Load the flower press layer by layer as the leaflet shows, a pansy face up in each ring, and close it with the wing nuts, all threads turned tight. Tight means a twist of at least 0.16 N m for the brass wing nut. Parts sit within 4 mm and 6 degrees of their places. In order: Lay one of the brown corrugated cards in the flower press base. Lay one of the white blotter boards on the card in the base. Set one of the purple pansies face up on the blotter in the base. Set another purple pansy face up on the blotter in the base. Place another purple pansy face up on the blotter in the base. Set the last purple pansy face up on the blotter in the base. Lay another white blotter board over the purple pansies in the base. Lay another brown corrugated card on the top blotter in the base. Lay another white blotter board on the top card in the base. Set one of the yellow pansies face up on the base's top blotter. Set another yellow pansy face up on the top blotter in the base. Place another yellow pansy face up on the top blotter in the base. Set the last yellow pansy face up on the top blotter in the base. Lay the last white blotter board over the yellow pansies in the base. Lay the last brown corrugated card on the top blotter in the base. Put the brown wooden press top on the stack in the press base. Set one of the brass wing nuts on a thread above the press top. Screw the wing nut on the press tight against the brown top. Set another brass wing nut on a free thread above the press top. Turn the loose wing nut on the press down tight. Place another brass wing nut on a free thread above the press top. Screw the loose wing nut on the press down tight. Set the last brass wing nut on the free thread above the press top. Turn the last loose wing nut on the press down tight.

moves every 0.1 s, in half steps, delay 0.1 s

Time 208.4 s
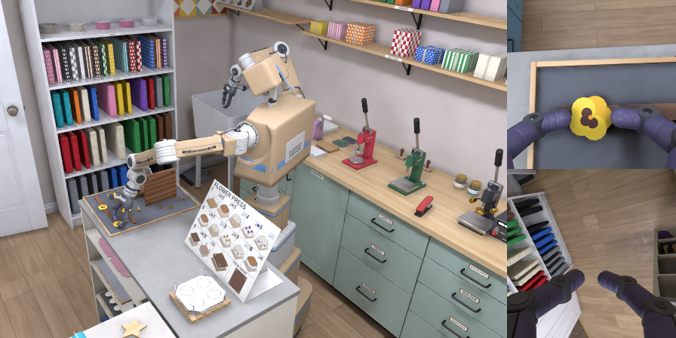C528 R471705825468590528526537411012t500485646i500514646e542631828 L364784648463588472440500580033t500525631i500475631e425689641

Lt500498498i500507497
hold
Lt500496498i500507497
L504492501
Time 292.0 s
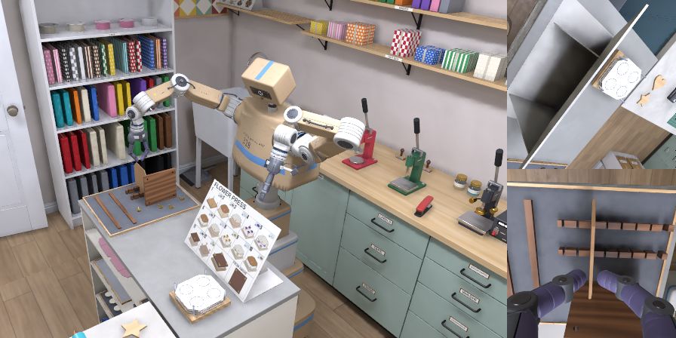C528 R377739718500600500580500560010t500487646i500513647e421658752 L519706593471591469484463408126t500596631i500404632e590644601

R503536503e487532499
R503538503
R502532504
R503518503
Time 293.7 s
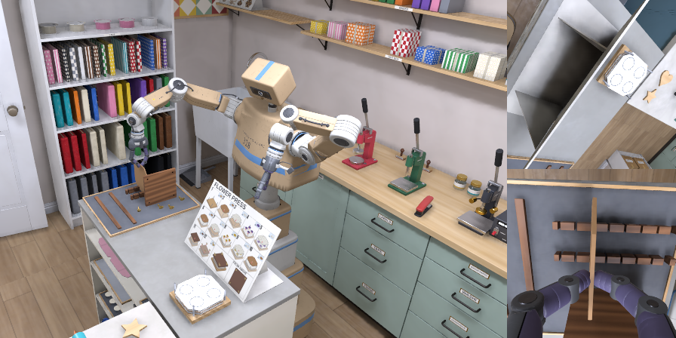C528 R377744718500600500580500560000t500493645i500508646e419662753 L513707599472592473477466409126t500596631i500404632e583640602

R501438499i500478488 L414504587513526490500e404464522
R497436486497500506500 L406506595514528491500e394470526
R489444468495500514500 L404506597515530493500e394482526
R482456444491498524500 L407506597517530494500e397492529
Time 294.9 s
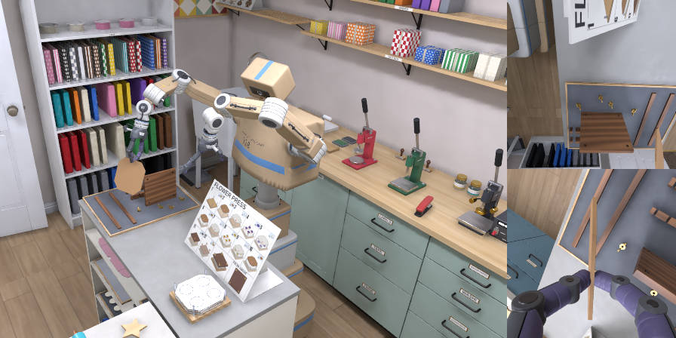C528 R381722683482591462535542584000t500493645i500508646e422654757 L457712657484597515425498434126t500596631i500404632e526638627

R591484474474422498500 L471500530506510503500
R606484482473426493500 L486498514504506504500
R620486493471432489500
R627488500471440486500 L503498500
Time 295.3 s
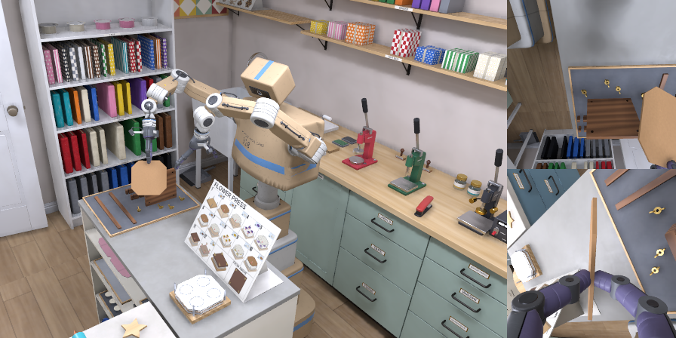C528 R404719677513581442486559579000t500493645i500508646e419658770 L451712663484597521420500439126t500596631i500404632e519641634

R636488506469444484500
R630488506469450484500
R613490506469460487500e494534533
R592492505474468489500e493532521
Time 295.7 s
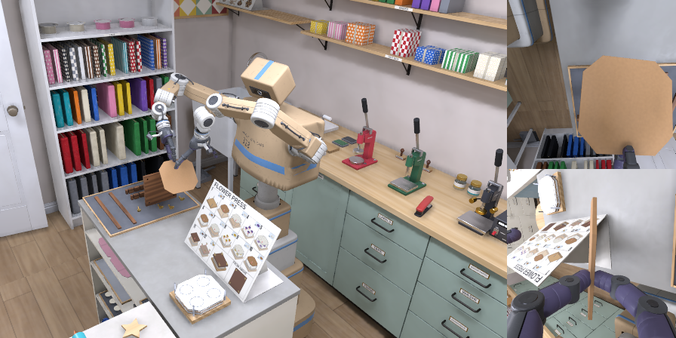C528 R430716678541565436467576556000t500493645i500508646e417665779 L451712663484597521421500439126t500596631i500404632e519642634

R562494504483480492500e495526511
R537496502490488493500
hold
R506498500499498499500
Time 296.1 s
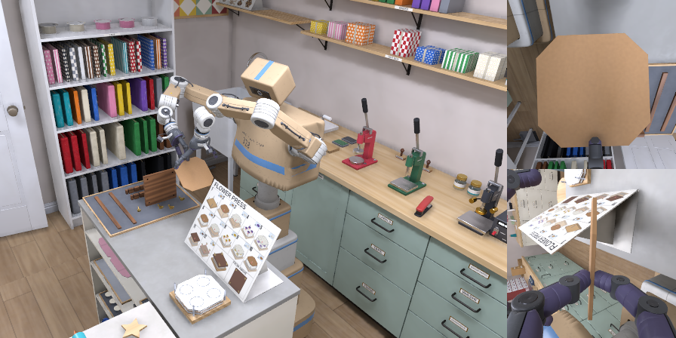C528 R439716678550557435465582546000t500493645i500508646e417669781 L451712663484596521421500439126t500596631i500404632e519642634

hold
hold
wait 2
L506498497
R504498498
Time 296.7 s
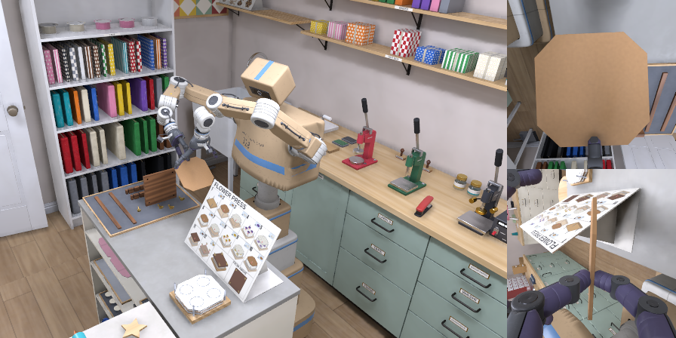C528 R439716678550557435465582546000t500493645i500508646e417669781 L451712663484597521421500439126t500596631i500404632e519642634

hold
R506496500 L504498498
hold
B500501499
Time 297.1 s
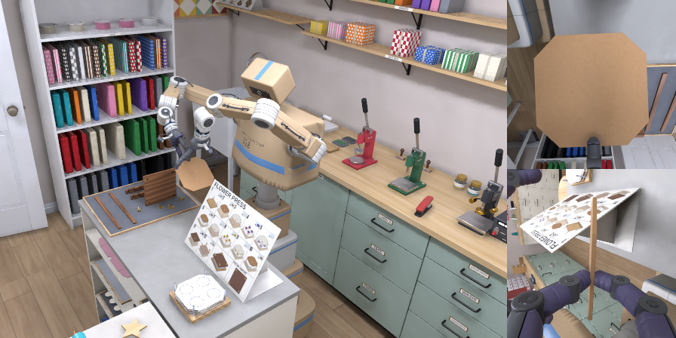C528 R439716678550557435465582546000t500493645i500508646e417669781 L451712662484597521421500439126t500596631i500404632e519642634

B498508489
B495521472
L508498497500500500500 B492534456
B491539449
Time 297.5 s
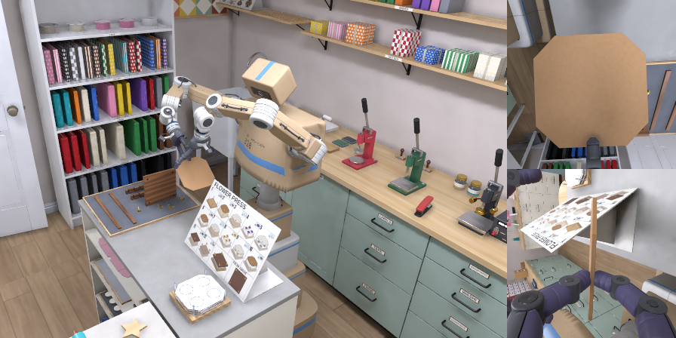C528 R441716680546557432468582547000t500493645i500508646e422669783 L452712664485597521417500444126t500596631i500404632e520641631

B491535454
B494525467
hold
L494500506
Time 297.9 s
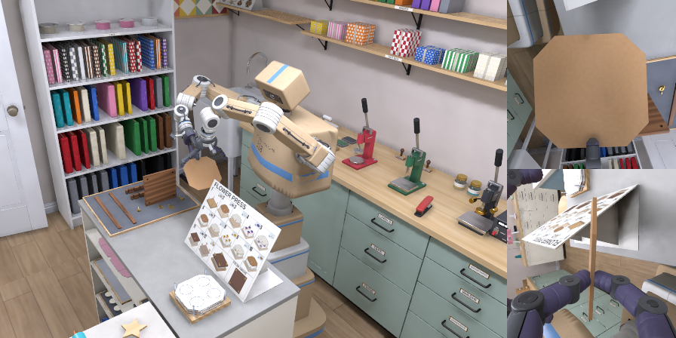C528 R449715681538558427473582551000t500493645i500508646e443669787 L458712663488596523411500454126t500596631i500404632e520642625

hold
hold
hold
R507496496
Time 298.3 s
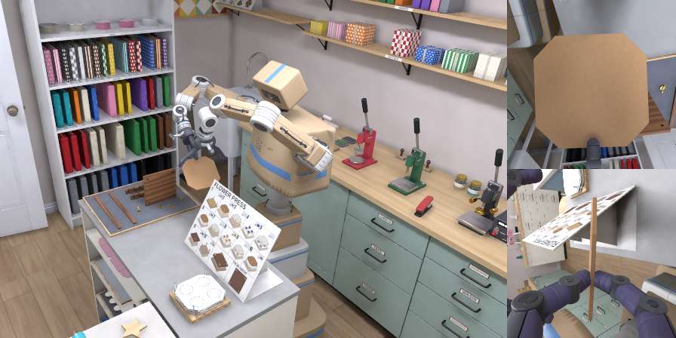C528 R448716682538557427474582551000t500493645i500508646e443669787 L457712664488597523411500454126t500596631i500404632e520642624

hold
hold
hold
hold
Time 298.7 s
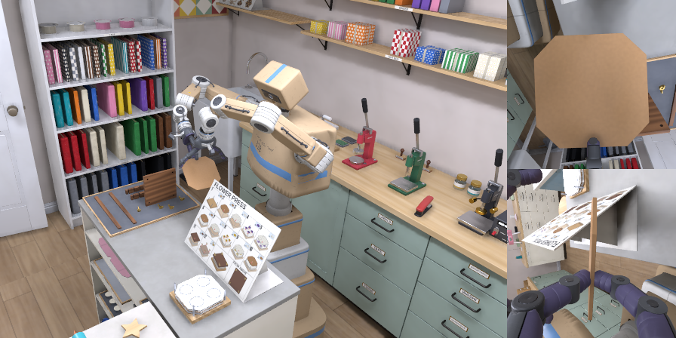C528 R448716681538557427474582551000t500493645i500508646e443669787 L457712664488597523411500453126t500596631i500404632e520642625

hold
hold
hold
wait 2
Li500501500
